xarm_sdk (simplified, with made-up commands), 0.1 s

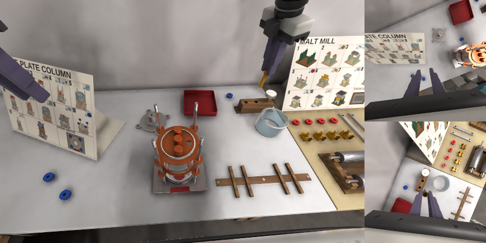R 586 -328 233, 5 -17 -98, -97 -23 -1, 18. L 403 278 319, 14 -4 -99, -26 -97 0, 29. Base. Head -4 51. Camera 146 -6 522, 63 -4 -78, -7 -100 0
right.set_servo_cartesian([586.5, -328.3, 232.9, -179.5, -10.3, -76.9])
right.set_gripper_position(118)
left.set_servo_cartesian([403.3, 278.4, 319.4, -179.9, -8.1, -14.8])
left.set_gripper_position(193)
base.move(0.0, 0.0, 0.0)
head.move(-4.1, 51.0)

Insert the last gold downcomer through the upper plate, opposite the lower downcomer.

right.set_servo_cartesian([552.7, -286.0, 260.6, -180.1, -10.1, -78.3])
right.set_gripper_position(65)
left.set_servo_cartesian([403.1, 278.6, 319.4, -179.9, -8.1, -14.8])
